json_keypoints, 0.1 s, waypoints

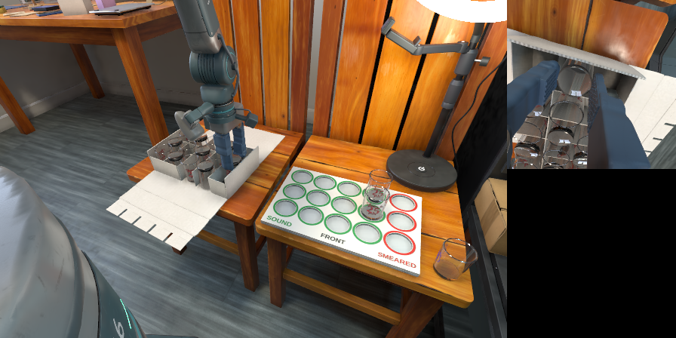R 410 394 489, 0 0 -100, -84 -54 0, 41. Base. Camera 249 -139 901, 31 72 -62, 90 -44 -7
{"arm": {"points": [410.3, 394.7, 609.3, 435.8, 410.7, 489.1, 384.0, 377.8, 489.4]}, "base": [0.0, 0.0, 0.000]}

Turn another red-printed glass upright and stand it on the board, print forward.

{"arm": {"points": [406.9, 393.8, 667.4, 431.9, 409.1, 547.4, 382.2, 378.4, 547.4]}}
